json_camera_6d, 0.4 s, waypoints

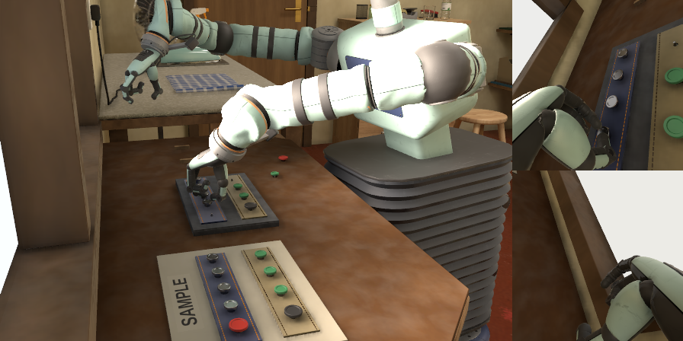R -252 -154 1139, 0 94 34, -65 25 -72, 34, tips 12 8 93, 13 71 94, 6 36 62. L -88 55 930, 0 94 34, 89 15 -44, 2, tips 15 -28 91, 15 -49 92, 6 -36 62. Base. Camera 406, 0 -94 -34
{"right": {"position": [-0.252, -0.154, 1.139], "rotation": [0.761, 0.222, -0.609, -0.649, 0.253, -0.718], "gripper": 0.034, "thumb": [0.012, 0.008, 0.093], "index": [0.013, 0.071, 0.094], "middle": [0.006, 0.036, 0.062]}, "left": {"position": [-0.088, 0.055, 0.930], "rotation": [0.462, -0.303, 0.833, 0.887, 0.155, -0.436], "gripper": 0.002, "thumb": [0.015, -0.028, 0.091], "index": [0.015, -0.049, 0.092], "middle": [0.006, -0.036, 0.062]}, "base": [0.000, 0.000, 0.000]}

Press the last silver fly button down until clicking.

{"right": {"position": [-0.252, -0.154, 1.139], "rotation": [0.761, 0.222, -0.609, -0.649, 0.253, -0.718], "gripper": 0.034, "thumb": [0.012, 0.007, 0.093], "index": [0.012, 0.072, 0.094], "middle": [0.006, 0.036, 0.063]}, "left": {"position": [-0.089, 0.058, 0.932], "rotation": [0.459, -0.302, 0.836, 0.889, 0.157, -0.431], "gripper": 0.000, "thumb": [0.015, -0.032, 0.089], "index": [0.016, -0.045, 0.090], "middle": [0.005, -0.036, 0.061]}, "base": [0.000, 0.000, 0.000]}
